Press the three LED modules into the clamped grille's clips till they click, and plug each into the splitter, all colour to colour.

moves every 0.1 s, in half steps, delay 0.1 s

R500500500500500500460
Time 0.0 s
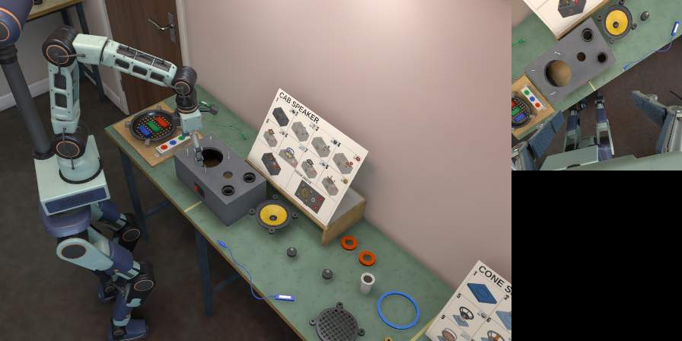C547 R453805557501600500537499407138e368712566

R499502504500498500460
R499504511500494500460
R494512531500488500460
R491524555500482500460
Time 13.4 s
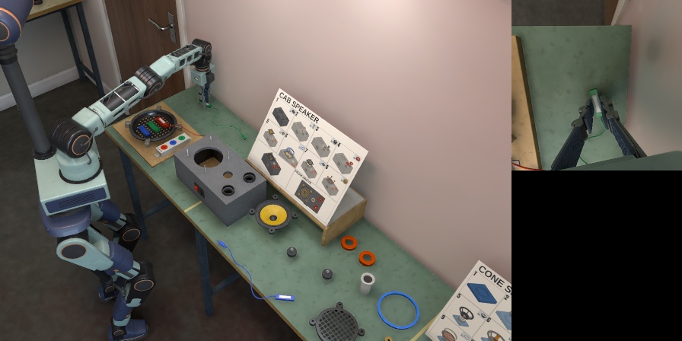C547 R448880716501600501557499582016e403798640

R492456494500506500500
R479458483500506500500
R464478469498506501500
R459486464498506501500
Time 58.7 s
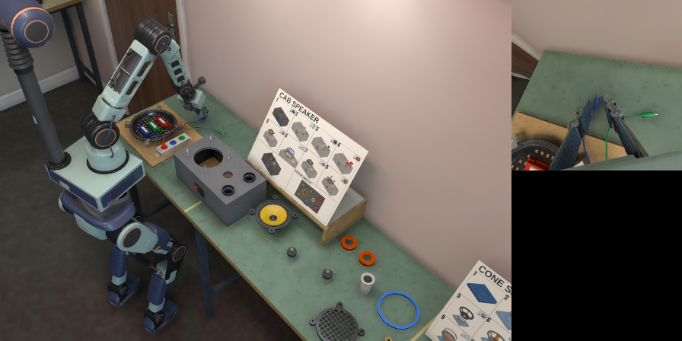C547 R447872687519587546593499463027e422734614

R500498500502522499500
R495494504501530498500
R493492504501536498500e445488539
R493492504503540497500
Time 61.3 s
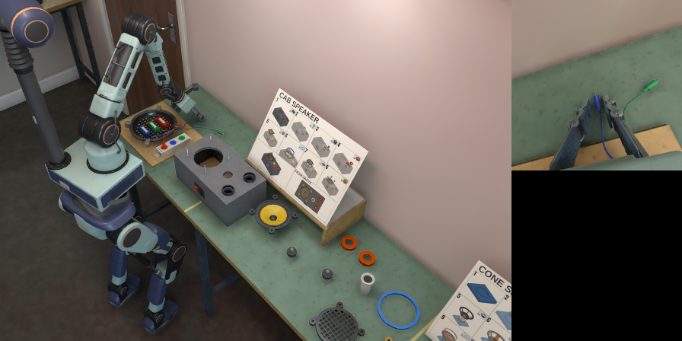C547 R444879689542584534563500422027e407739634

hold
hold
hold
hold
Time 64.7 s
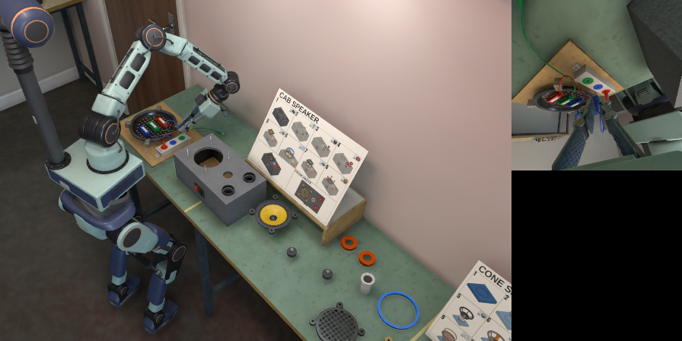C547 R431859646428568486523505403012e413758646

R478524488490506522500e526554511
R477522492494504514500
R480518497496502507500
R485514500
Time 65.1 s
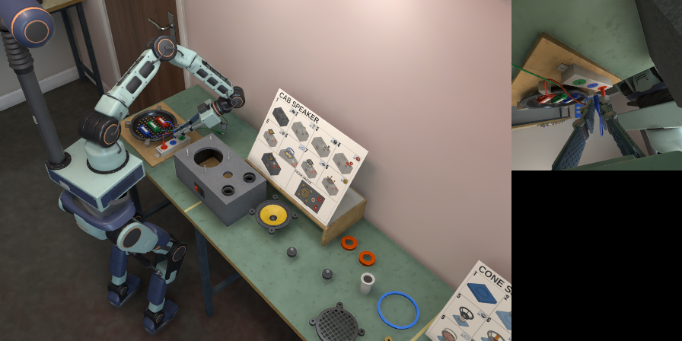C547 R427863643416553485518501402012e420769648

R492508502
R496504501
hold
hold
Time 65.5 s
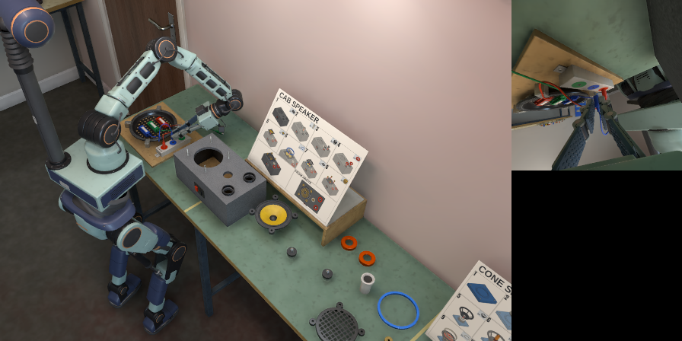C547 R425865643416551484518500402012e420770649

hold
hold
R500504500502500499500
R498508499
R498512499
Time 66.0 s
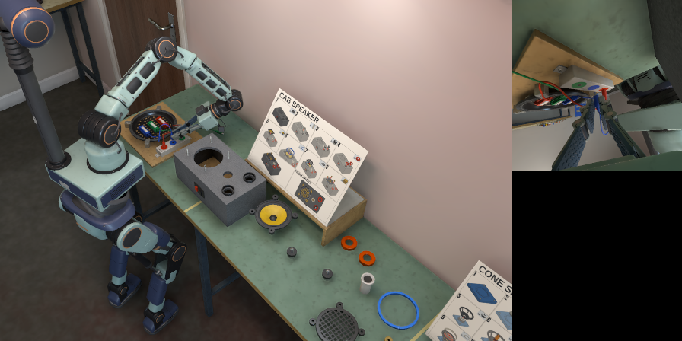C547 R425866644416552485518500402012e420770648

R500516500
R500516500
R500516500
R500518500
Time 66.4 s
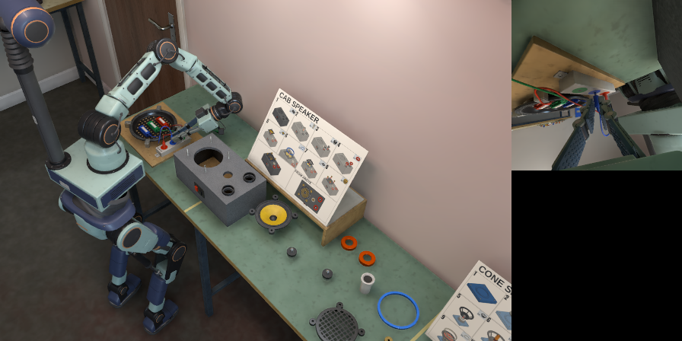C547 R424869643416551485518501402012e420772649

R500524500
R500524500
R500526500
R500522500
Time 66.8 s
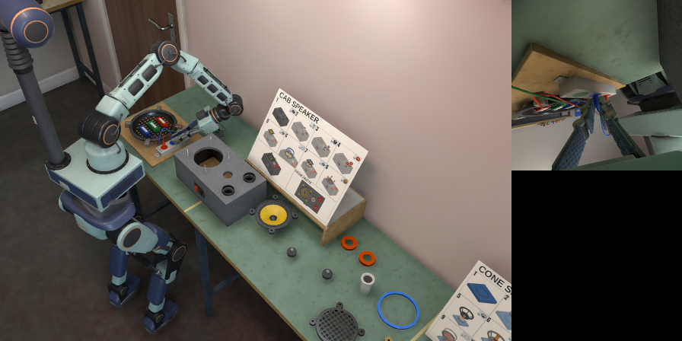C547 R425871643415550485518501402012e422774649

hold
hold
R498514501
R498508501
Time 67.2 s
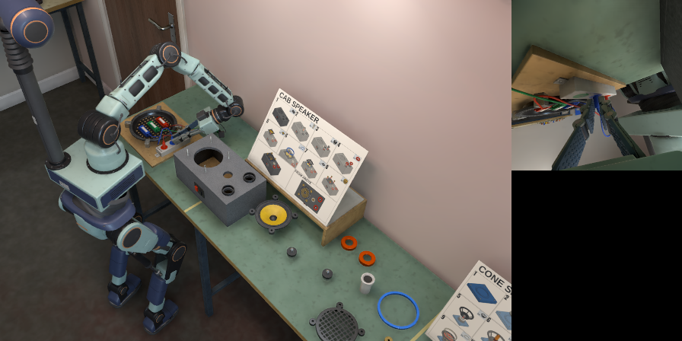C547 R425871643414549485518501402012e423775649

R498502501
R498498501
hold
R500498500
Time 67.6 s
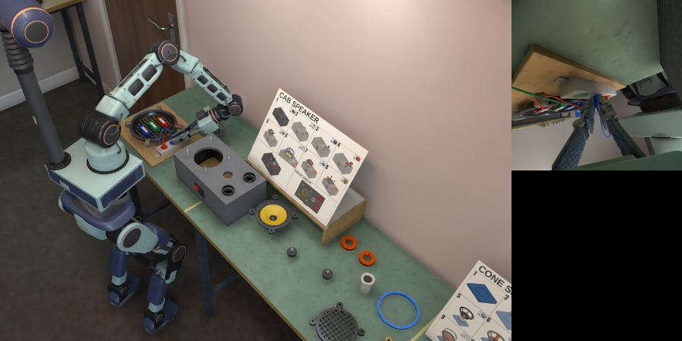C547 R425871643416552485518501402012e421773649

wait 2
R500504500
R500510500
hold
R500510500500500500518
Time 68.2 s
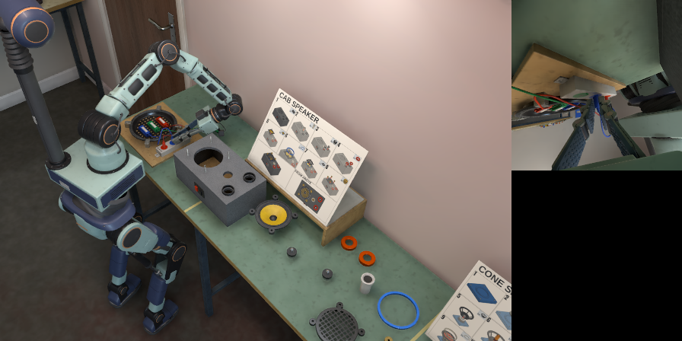C547 R425871643416551485518501402012e421774649

R498506501501500498500
R498500501
hold
hold
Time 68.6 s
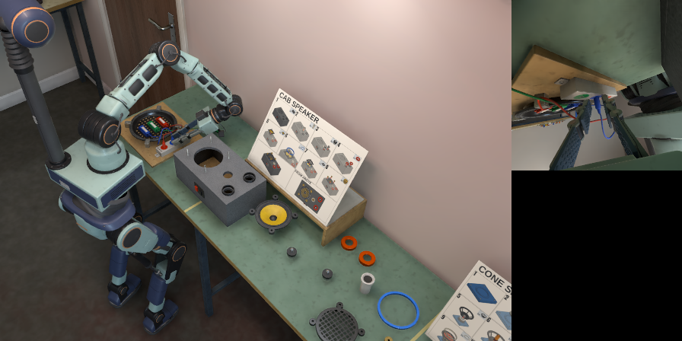C547 R424871644416552485518501402030e421773649

hold
hold
hold
R516490504
R531480508499500498500e505500496
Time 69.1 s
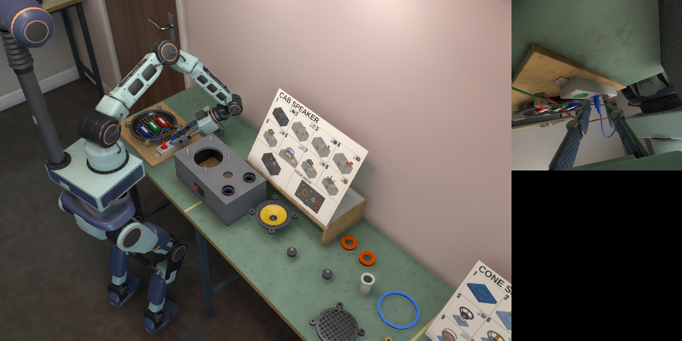C547 R424871643416552485518501402030e421773649

R534482511497504490500e496492499
R530490516496506480500
R526494518494508473500
R526498518495512466500
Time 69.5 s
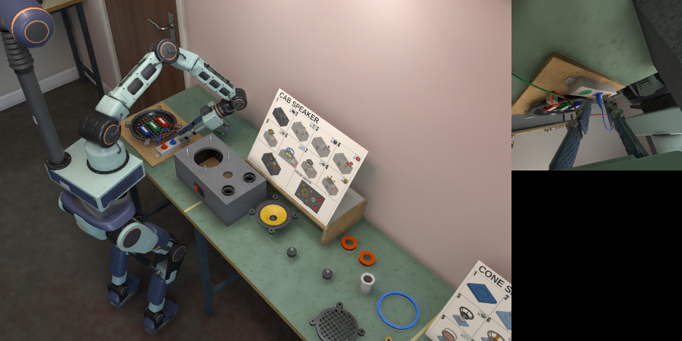C547 R431868646420558486516499401030e420771648

R526502518493512462500
R526502518493512462500
R526504520494512464500
R526504520494512464500
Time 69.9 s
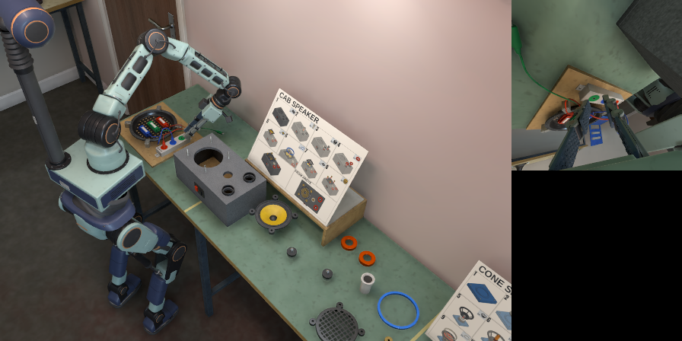C547 R438868650439579490504490401030e409760650

R527504521493512462500e439476513
R526502520493512462500
R526502520493512462500
R528504519493512462500
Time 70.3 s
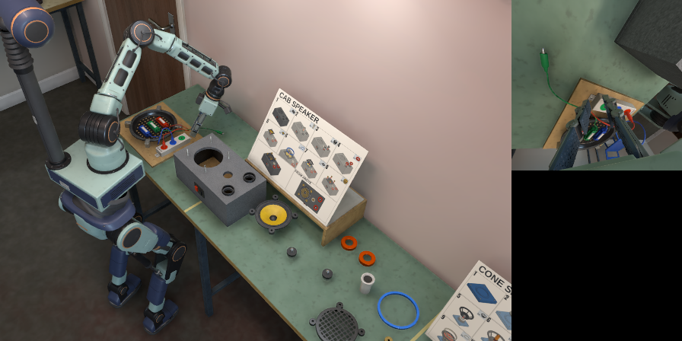C547 R443868654459591491493486401030e399756652

R526504520493512462500
R526502520493512462500
R526500520493512462500
R526502520494512464500e432518517
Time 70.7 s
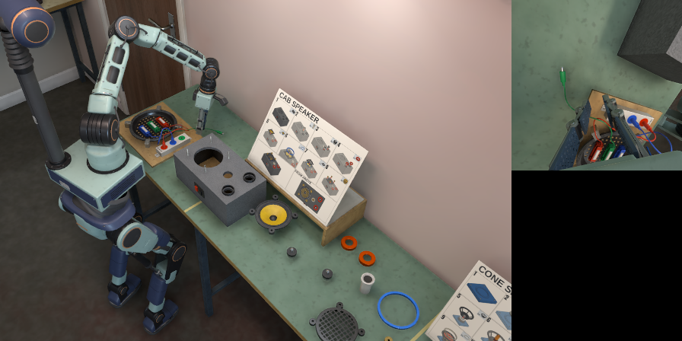C547 R449869659485598489479486403030e386754654

R529502521493512462500
R528502519493512462500
R526502520493512462500
R528502519493512462500
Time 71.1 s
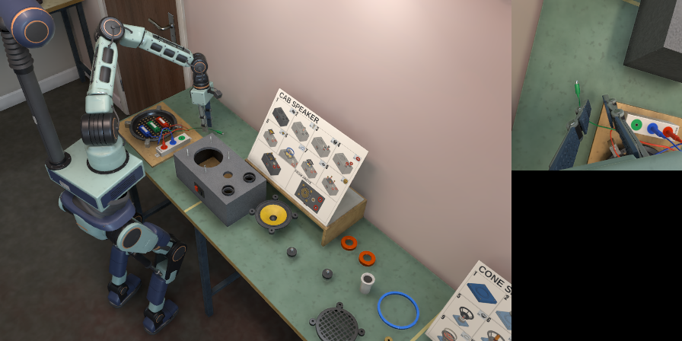C547 R455869663510598484466489407030e372759658

R529502521493510462500
R528504519494510464500
R523506516495510468500
R516506512494510473500
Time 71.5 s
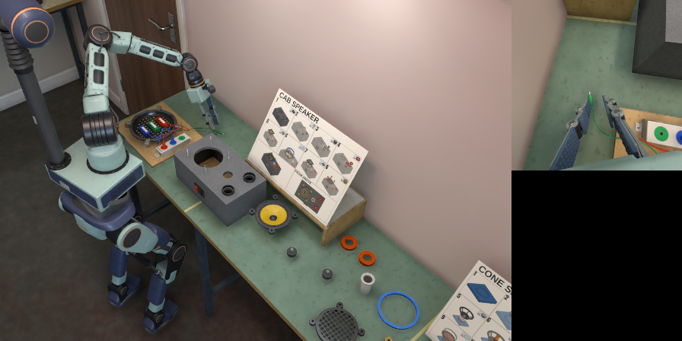C547 R461870668537590477455496411030e356774662

R510508507497506482500
R505510503498502492500
R502510499499500498500
R500510500
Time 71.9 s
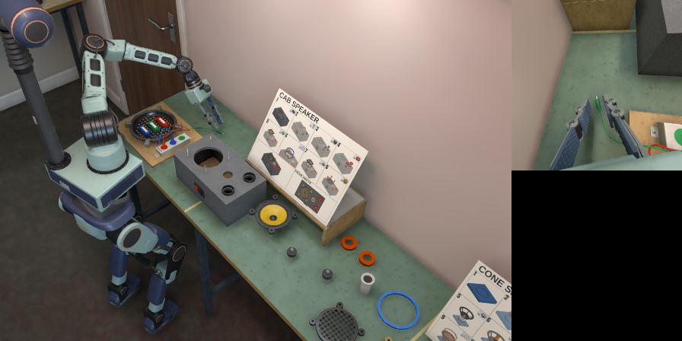C547 R463871669546585473451499413030e353781663

hold
hold
hold
R499512502502498499500
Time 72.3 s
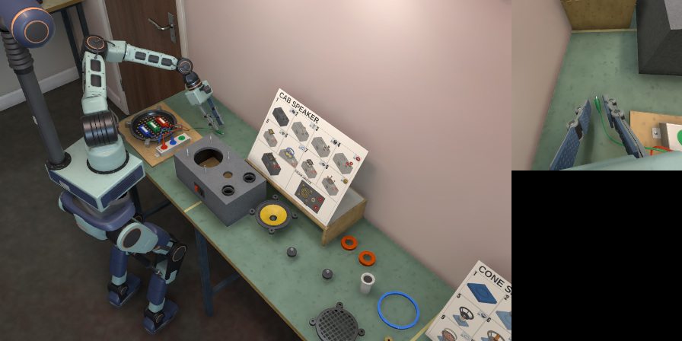C547 R463872669546585473451499413030e353781664

R499526502502496499500e497514503
R499530502502496499500
R498526501
R500520500
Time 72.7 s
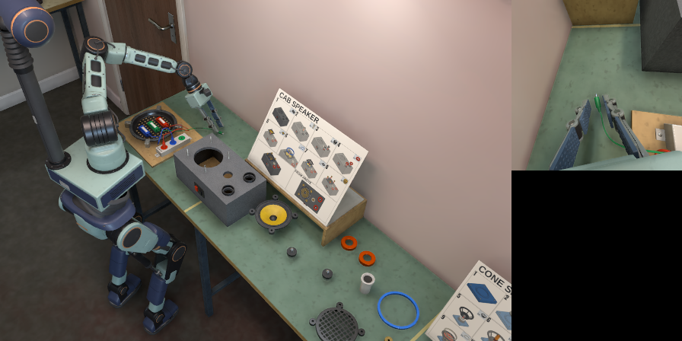C547 R463877670547585475453500412030e353783664

R500512500
hold
R500502500
R500500500500500500470
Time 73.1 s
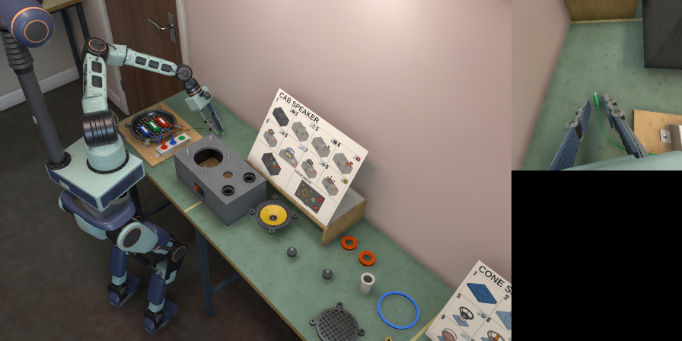C547 R463880670547585476453500412030e353785664

hold
R500500500
hold
hold
